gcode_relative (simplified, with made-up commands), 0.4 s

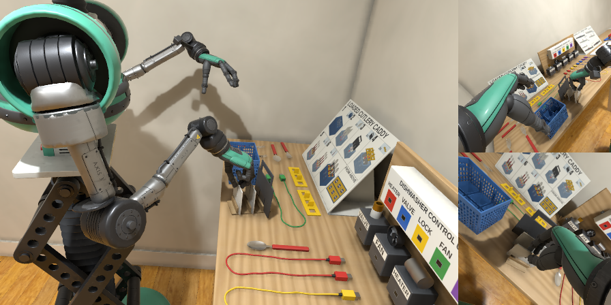R 411 -19 91, 7 0 -100, 100 -3 7, 5, tips 15 37 125, 24 56 126, 6 58 125, -10 40 66, -21 39 59. L 399 273 307, 7 -49 -87, -73 57 -38, 96, tips 15 12 123, 21 -106 124, 4 -106 125, -13 -107 122, -28 -104 102. Base. Camera 152 -796 583, 25 87 -43, 97 -24 7

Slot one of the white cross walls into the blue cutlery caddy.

T1 G91 G1 X0.1 Y0.0 Z2.9 A0.0 B0.0 C0.0 S0.0
T1 M100 (thumb) 0.5 4.5 -2.0
T1 M100 (index) -1.0 -4.0 -1.3
T1 M100 (middle) 0.0 -4.6 0.1
